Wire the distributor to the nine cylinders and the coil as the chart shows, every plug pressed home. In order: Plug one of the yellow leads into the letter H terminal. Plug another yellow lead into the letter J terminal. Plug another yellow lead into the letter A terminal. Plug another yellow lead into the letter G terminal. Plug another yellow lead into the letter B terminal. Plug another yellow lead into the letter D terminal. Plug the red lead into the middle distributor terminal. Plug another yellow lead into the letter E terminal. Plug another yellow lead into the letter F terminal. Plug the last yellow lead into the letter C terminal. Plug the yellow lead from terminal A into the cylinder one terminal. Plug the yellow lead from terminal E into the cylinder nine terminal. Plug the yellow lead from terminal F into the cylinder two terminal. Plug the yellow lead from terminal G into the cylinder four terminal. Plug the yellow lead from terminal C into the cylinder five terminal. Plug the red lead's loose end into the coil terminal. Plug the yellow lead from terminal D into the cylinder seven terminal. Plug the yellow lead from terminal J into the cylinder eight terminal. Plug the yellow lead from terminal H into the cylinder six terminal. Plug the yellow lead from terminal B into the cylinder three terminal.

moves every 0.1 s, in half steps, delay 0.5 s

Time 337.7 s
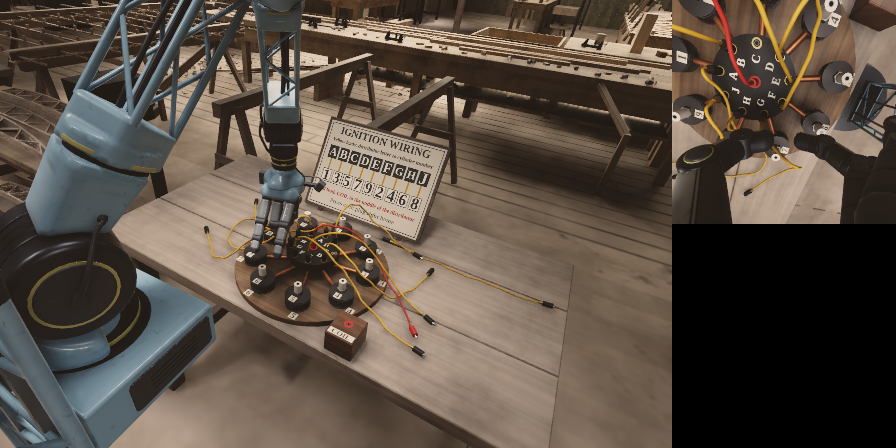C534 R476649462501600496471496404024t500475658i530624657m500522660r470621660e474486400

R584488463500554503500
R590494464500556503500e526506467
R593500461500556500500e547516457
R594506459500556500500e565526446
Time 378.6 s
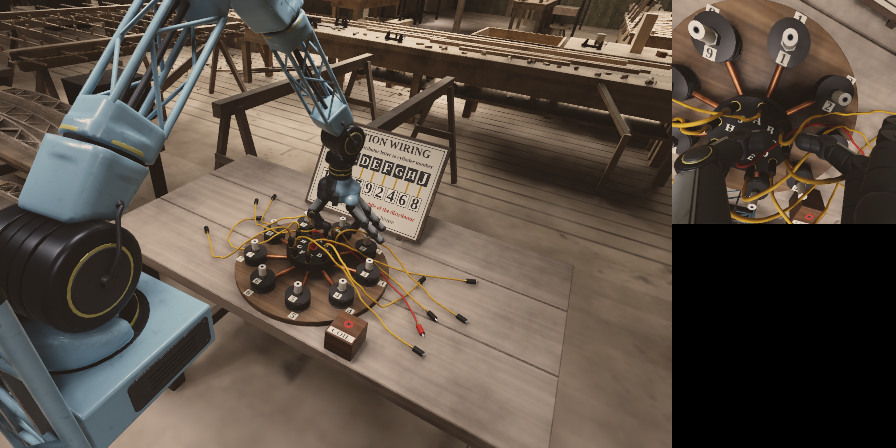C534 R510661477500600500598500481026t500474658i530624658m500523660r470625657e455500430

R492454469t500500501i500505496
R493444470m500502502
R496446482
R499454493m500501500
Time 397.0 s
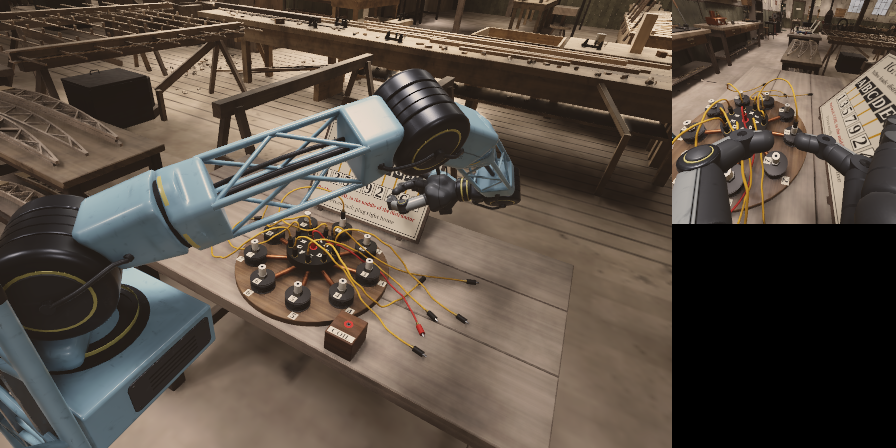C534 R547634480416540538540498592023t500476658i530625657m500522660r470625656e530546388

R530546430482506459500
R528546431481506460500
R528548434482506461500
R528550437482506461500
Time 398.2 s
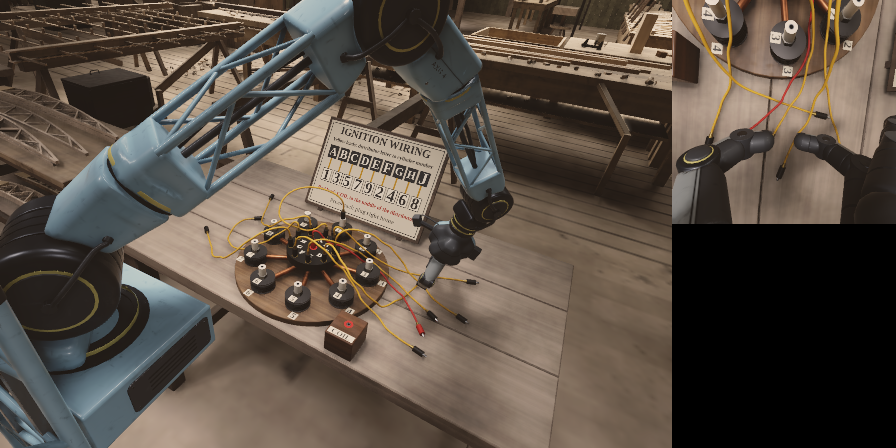C534 R567664435481596519548492587023t500476658i530625657m500522660r470625656e513511383

R500514500
R501514499
R500514500
R499510501
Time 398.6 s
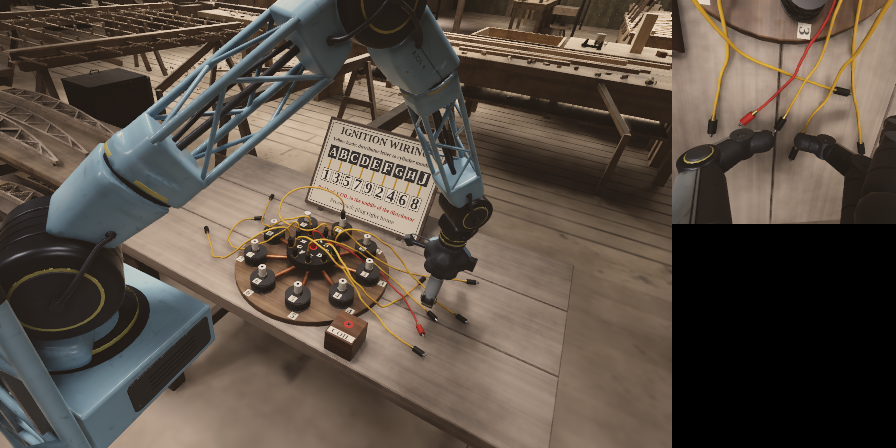C534 R570671427501599510550491586023t500476658i530625657m500522660r470625656e508509390

hold
hold
hold
R500488500500506500500
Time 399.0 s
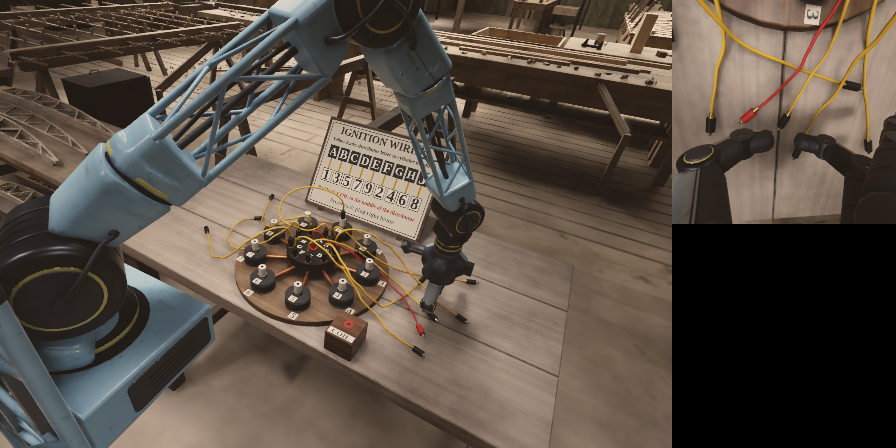C534 R571675426504600508550491586023t500476658i530625657m500522660r470625656e508510393

R501476501500512500500
R500474503500522500500
R500482506500532500500
R501492504500542500500
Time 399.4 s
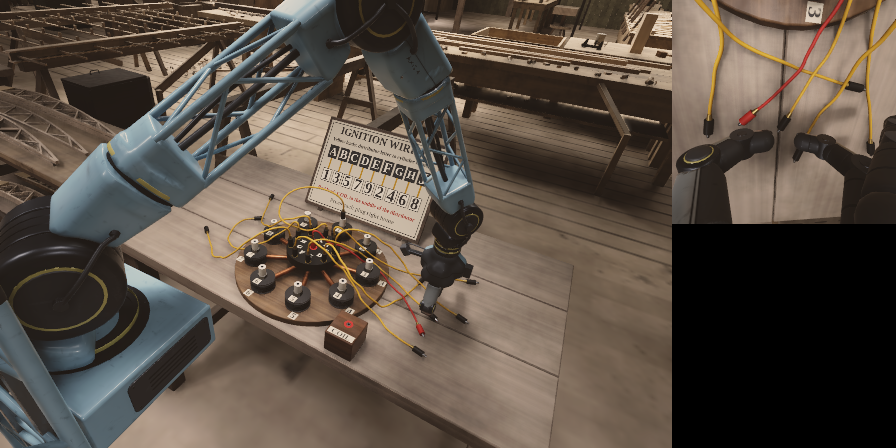C534 R571676426505600508550491586023t500476658i530625657m500522660r470625656e508511394

R503496506500548500500
R501498504500548500500
R500502506500544500500
R501506504500538500500
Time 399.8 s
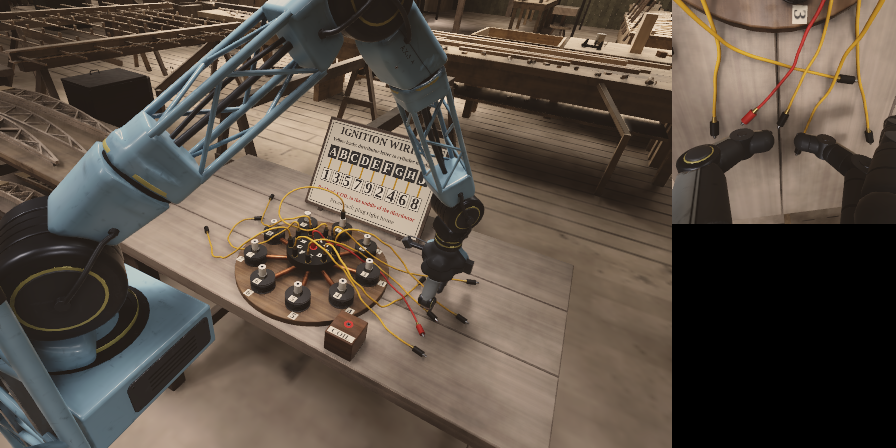C534 R571672426505600507560491579023t500476658i530625657m500522660r470625656e505508395

R501508504500532500500
R501510501500526500500
R500512500500518500500
R500516500
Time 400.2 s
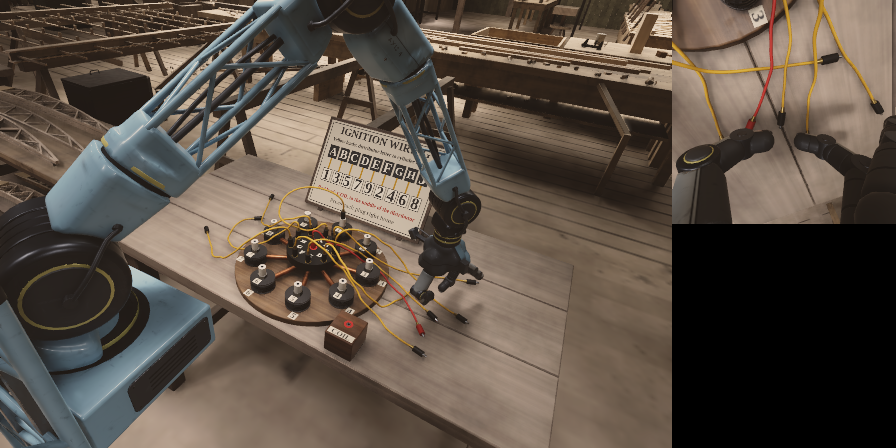C534 R571671427508600505584491554023t500476658i530625657m500522660r470625656e501508401

R500516500499502499500
R499512501
R499506501500500500500
hold
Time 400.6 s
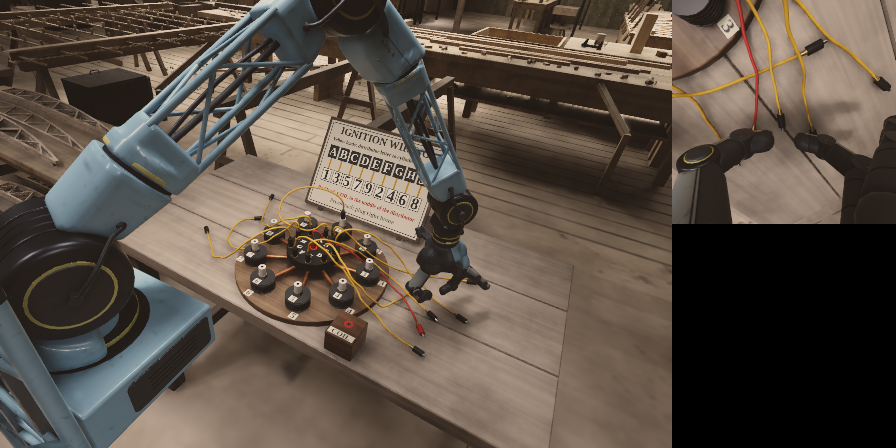C534 R572673428508600503594491534023t500476658i530625657m500522660r470625656e499510407

hold
hold
R500516500
R501534499500498500500
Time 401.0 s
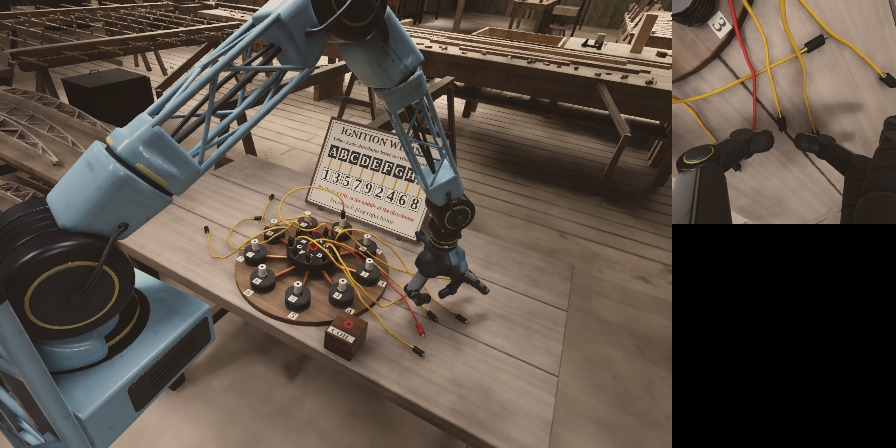C534 R572676428509600503594491532023t500476658i530625657m500522660r470625656e499513409

R501546499
R503546500500498500500
R503542500
R501538499
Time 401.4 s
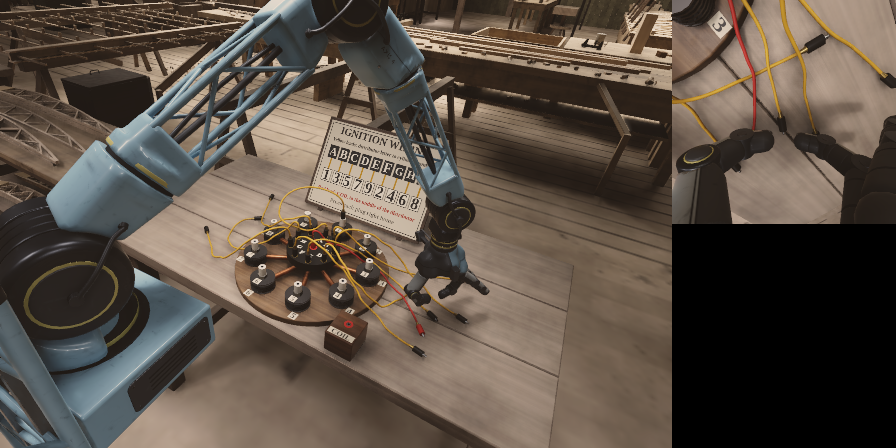C534 R572676428509600503594491532023t500476658i530625657m500522660r470625656e500513409

R499528499
R499520499
R500510500
Rt500499501
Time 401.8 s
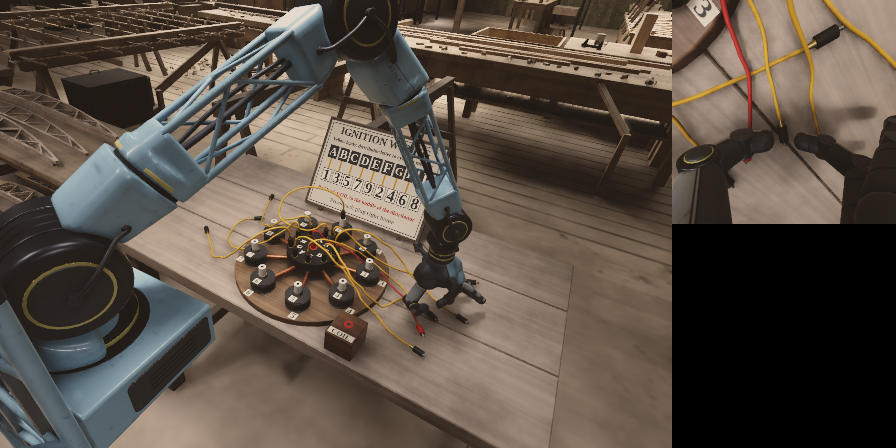C534 R572685428508600503594491533023t500476658i530625657m500522660r470625656e504519410

hold
hold
Rt500503501m500497500
Rt500504501m500495500
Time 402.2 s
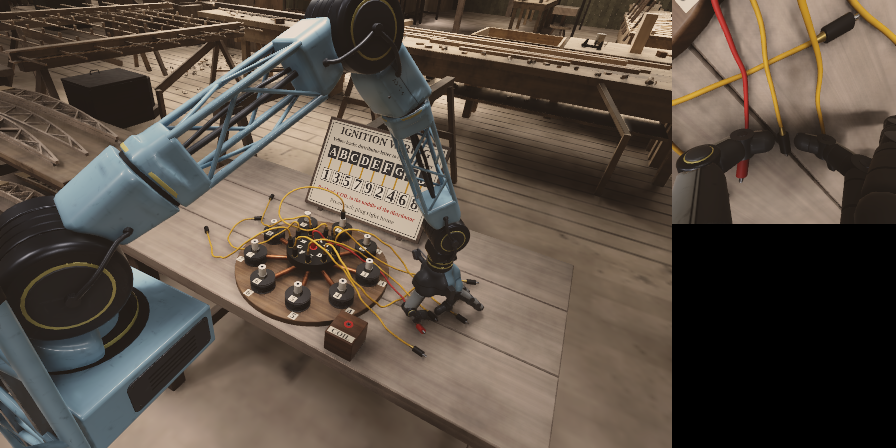C534 R572690428508600503594492533023t500477657i530625657m500522660r470625656e506523410

hold
Rt500499501m500495500
Rm500495500
Rm500495500
Rm500495500
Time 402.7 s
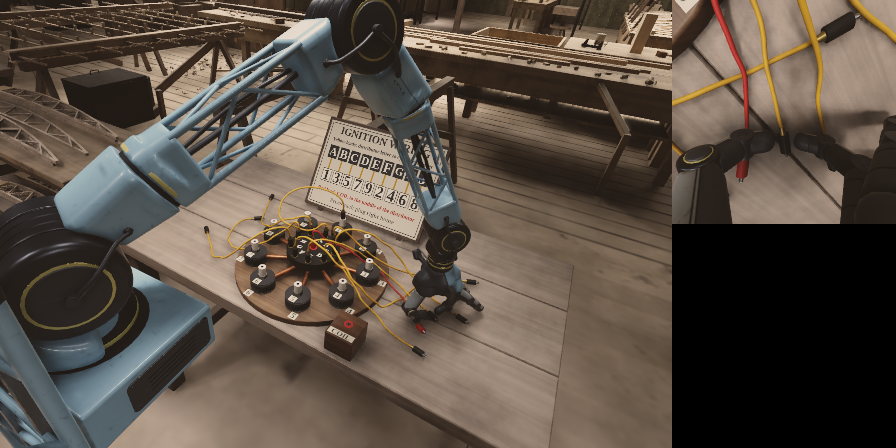C534 R572690428507600503594492533021t500477657i530625657m500521660r470625656e507523411

Rm500495500
Rm500495500
Rm500499500
Rt500507498i500498502m500491495r500497503
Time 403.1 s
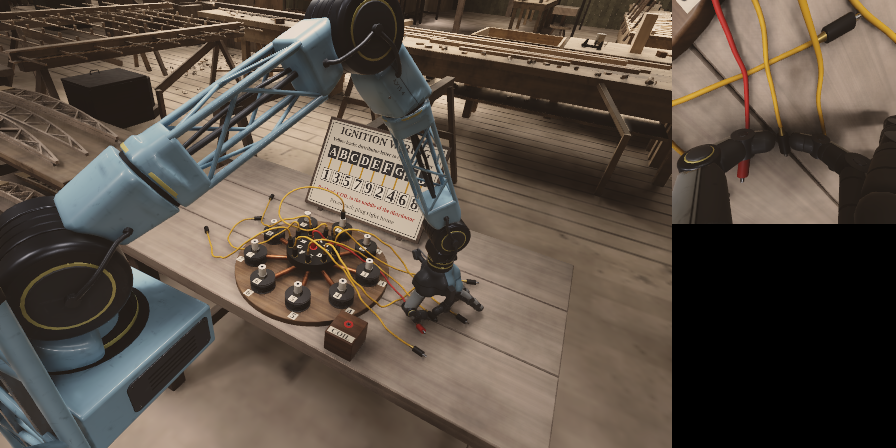C534 R572690428507600503594492533015t500477657i530625657m500515660r470625656e507523411

R500506500t500514495i500494505m500481488r500493506
R500504500t500519491i500493506m500475481
R501502501i500492506m500476483r500492506
R501498501t500518491i500492506r500492506
